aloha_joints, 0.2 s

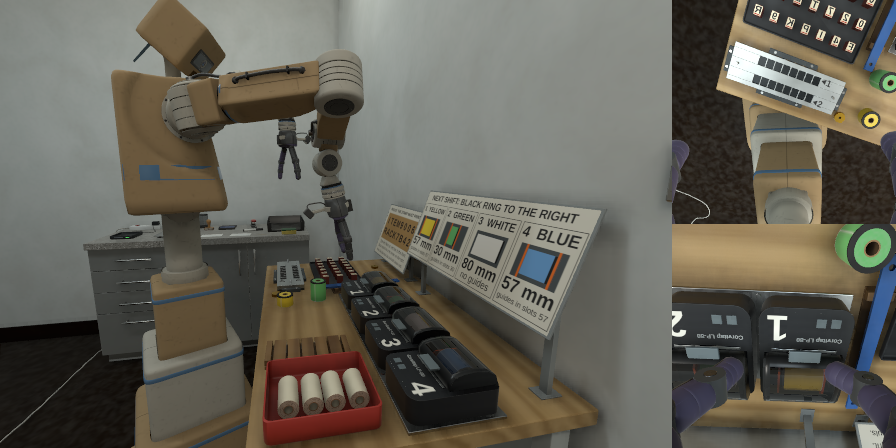R joints 101 49 -115 123 -73 -16 94, 359 -334 164, 20 -8 -98, 38 93 0, 55, tips 0 -36 146, 0 36 147. L joints 132 -13 -108 79 -70 45 -87, 347 -4 363, 0 0 -100, 0 -100 0, 126, tips 0 75 146, 0 -74 147. Torso joints 607. Base. Camera -91 -974 367, 54 83 -16, 84 -55 -1
[2.301, -0.219, -1.889, 1.383, -1.219, 0.781, -1.513, 1.00, 0.000, 0.075, 0.146, 0.000, -0.074, 0.147, 1.771, 0.857, -2.015, 2.150, -1.271, -0.272, 1.646, 0.44, 0.000, -0.036, 0.146, 0.000, 0.036, 0.147, 0.607, 0.000, 0.000, 0.000]

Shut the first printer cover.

[2.310, -0.221, -1.890, 1.375, -1.223, 0.792, -1.520, 1.00, 0.000, 0.075, 0.146, 0.000, -0.074, 0.147, 1.813, 0.852, -2.042, 2.158, -1.267, -0.239, 1.655, 0.44, 0.000, -0.036, 0.146, 0.000, 0.036, 0.147, 0.603, 0.000, 0.000, 0.000]
